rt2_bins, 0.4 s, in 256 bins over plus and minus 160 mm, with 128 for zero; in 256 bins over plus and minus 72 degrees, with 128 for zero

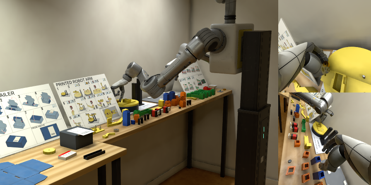R 527 -157 192, 0 0 -100, 67 75 0, 43, tips 14 21 134, 26 80 135, 7 80 135, -11 43 71. L 703 241 89, 0 0 -100, -73 -69 0, 19, tips 16 -33 134, 26 -68 135, 7 -68 135, -11 -43 67. Base. Camera -759 2057 604, 57 -80 -20, -82 -58 0

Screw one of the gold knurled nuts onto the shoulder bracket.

0 128 129 128 128 128 128 149 128 128 128 128 128 128 128 128 128 128 128 128 127 129 127 128 128 44 248 129 123 127 128 131 127 128 132 126 128 127 125 128 128 128
